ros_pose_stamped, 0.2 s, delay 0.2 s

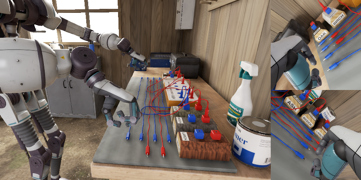R 657 -415 76, 8 -26 -96, 100 0 9, 3, tips 24 41 133, 27 76 135, 9 54 93. L 667 461 80, 9 25 -96, -100 1 -10, 3, tips 24 -41 133, 27 -75 135, 8 -54 93. Base. Camera 741 -882 377, -9 94 -33, 100 9 0
right_pose: {position: {x: 0.6572, y: -0.4155, z: 0.0759}, orientation: {x: 0.703, y: 0.698, z: -0.064, w: 0.125}}
right_gripper: {position: 0.0032}
right_thumb: {thumb_x: 0.0239, thumb_y: 0.0413, thumb_z: 0.1330}
right_index: {index_x: 0.0266, index_y: 0.0756, index_z: 0.1354}
right_middle: {middle_x: 0.0087, middle_y: 0.0542, middle_z: 0.0931}
left_pose: {position: {x: 0.6673, y: 0.4614, z: 0.0800}, orientation: {x: -0.703, y: 0.698, z: 0.057, w: 0.124}}
left_gripper: {position: 0.0032}
left_thumb: {thumb_x: 0.0243, thumb_y: -0.0408, thumb_z: 0.1329}
left_index: {index_x: 0.0268, index_y: -0.0749, index_z: 0.1355}
left_middle: {middle_x: 0.0084, middle_y: -0.0540, middle_z: 0.0927}
base: {forward: 0.0000, left: 0.0000, turn_left: 0.000}

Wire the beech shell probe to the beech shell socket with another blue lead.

right_pose: {position: {x: 0.6586, y: -0.4100, z: 0.0709}, orientation: {x: 0.703, y: 0.698, z: -0.062, w: 0.121}}
right_gripper: {position: 0.0026}
right_thumb: {thumb_x: 0.0237, thumb_y: 0.0413, thumb_z: 0.1330}
right_index: {index_x: 0.0266, index_y: 0.0750, index_z: 0.1360}
right_middle: {middle_x: 0.0087, middle_y: 0.0549, middle_z: 0.0926}
left_pose: {position: {x: 0.6675, y: 0.4564, z: 0.0735}, orientation: {x: -0.700, y: 0.702, z: 0.055, w: 0.119}}
left_gripper: {position: 0.0028}
left_thumb: {thumb_x: 0.0239, thumb_y: -0.0409, thumb_z: 0.1329}
left_middle: {middle_x: 0.0083, middle_y: -0.0546, middle_z: 0.0928}
base: {forward: 0.0001, left: 0.0000, turn_left: 0.000}
